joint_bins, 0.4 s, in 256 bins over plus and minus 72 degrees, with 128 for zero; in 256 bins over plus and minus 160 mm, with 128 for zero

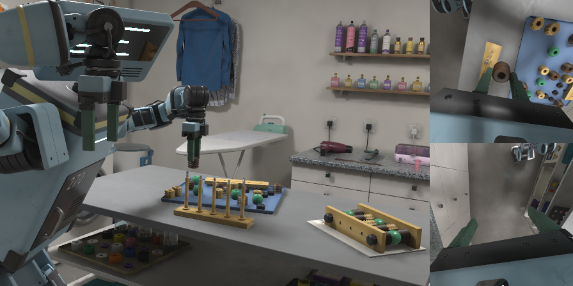R joints 40 123 19 118 134 -101 34, 308 -379 1193, 0 0 -100, 0 100 0, 110. L joints 113 76 -63 130 104 -108 43, 358 345 1035, 0 -1 -100, 22 97 -1, 38. Torso joints 404. Base. Camera 645 -1252 1338, -13 98 -15, 99 14 4

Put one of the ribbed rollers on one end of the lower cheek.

128 128 128 128 128 128 128 255 135 120 127 133 135 127 137 58 128 128 128 128
